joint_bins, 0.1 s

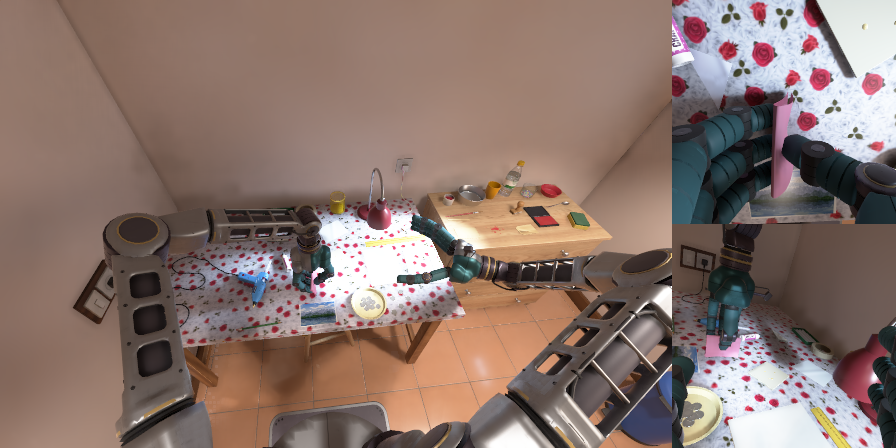R joints 60 49 17 95 54 75 -76, 654 -357 973, 46 88 -7, 86 -43 29, 202, tips 0 -119 232, 37 116 235, 0 116 235, -37 116 235. L joints 20 65 47 99 104 -64 -27, 672 17 796, 1 -1 -100, -5 -100 1, 0, tips 0 12 225, 37 -15 231, 0 -16 231, -37 -15 231. Torso joints 62. Camera 57 -12 1766, 69 -7 -72, -11 -99 0

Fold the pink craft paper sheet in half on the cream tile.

128 128 128 128 128 128 128 255 128 128 128 128 128 128 128 128 128 128 128 128 128 128 128 128 128 128 128 0 128 128 128 128 129 128 128 128 128 128 128 128 128
